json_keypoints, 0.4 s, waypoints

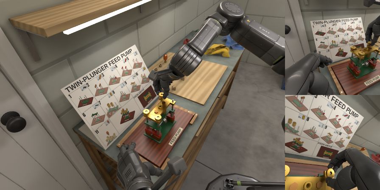R 526 -140 166, 0 2 -100, 69 -72 -1, 17, tips 14 30 124, 23 63 125, 6 62 124, -10 41 56, -22 41 51. L 519 139 152, -13 -60 -79, -89 43 -18, 96, tips 15 12 123, 21 -106 124, 4 -106 125, -13 -107 122, -28 -104 102. Base. Camera 426 362 610, 26 -71 -65, -96 -28 -8
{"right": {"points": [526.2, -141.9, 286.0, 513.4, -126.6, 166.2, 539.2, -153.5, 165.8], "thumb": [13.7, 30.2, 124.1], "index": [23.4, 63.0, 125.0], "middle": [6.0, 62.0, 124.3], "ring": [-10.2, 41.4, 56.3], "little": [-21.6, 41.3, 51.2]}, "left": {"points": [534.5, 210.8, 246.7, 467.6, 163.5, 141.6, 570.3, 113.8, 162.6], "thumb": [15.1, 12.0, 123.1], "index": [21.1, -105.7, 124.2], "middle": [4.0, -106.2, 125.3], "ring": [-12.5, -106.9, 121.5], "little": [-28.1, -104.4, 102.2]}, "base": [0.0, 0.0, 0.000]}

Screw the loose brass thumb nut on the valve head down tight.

{"right": {"points": [527.1, -139.6, 286.7, 528.9, -128.8, 166.7, 525.7, -150.5, 166.7], "thumb": [18.2, 41.8, 121.0], "index": [22.5, 58.4, 123.9], "middle": [6.0, 59.7, 123.3], "ring": [-10.3, 42.4, 55.9], "little": [-21.0, 40.7, 51.6]}, "left": {"points": [534.7, 211.6, 246.5, 467.7, 164.2, 141.5, 570.4, 114.6, 162.4]}, "base": [0.1, 0.1, 0.000]}
